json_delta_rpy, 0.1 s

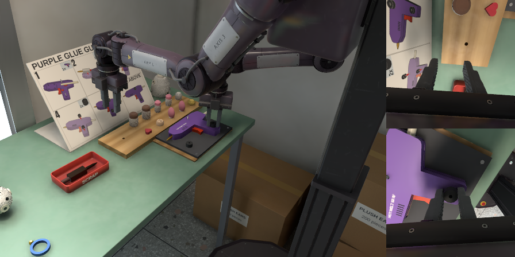R 341 -87 53, 0 0 -100, -89 -46 0, 22. L 589 154 132, 0 0 -100, -100 0 0, 40. Base. Camera -154 832 705, 44 -71 -55, -82 -56 6

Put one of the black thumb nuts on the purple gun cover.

{"right": {"position": {"x": -0.2, "y": 0.2, "z": -0.4}, "rotation": {"roll": 0.0, "pitch": 0.0, "yaw": -12.9}, "grip": 0.11}}
